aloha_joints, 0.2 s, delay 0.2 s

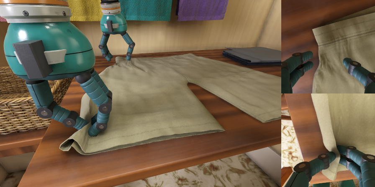R joints 106 12 -76 99 -101 91 1, 327 133 797, 1 -1 -100, 29 -96 2, 0, tips 0 6 140, 12 23 145, -12 24 145. L joints 101 45 -70 62 -101 78 -52, 685 169 817, 19 -1 -98, -2 -100 1, 60, tips 0 39 146, 12 -38 146, -12 -38 147. Torso joints 395. Base. Head 8 30. Camera 187 12 946, 86 12 -50, 14 -99 0
[1.767, 0.784, -1.218, 1.078, -1.763, 1.359, -0.901, 0.47, 0.000, 0.039, 0.146, 0.012, -0.038, 0.146, -0.012, -0.038, 0.147, 1.852, 0.218, -1.335, 1.725, -1.765, 1.593, 0.025, 0.00, 0.000, 0.006, 0.140, 0.012, 0.023, 0.145, -0.012, 0.024, 0.145, 0.395, 0.000, 0.000, 0.000, 0.140, 0.524]

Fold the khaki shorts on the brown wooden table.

[1.792, 0.724, -1.210, 0.966, -1.712, 1.411, -0.974, 0.48, 0.000, 0.039, 0.146, 0.012, -0.038, 0.146, -0.012, -0.038, 0.146, 1.846, 0.219, -1.337, 1.725, -1.770, 1.585, 0.025, 0.00, 0.000, 0.020, 0.131, 0.012, 0.008, 0.141, -0.012, 0.007, 0.140, 0.395, 0.000, 0.000, 0.000, 0.138, 0.523]
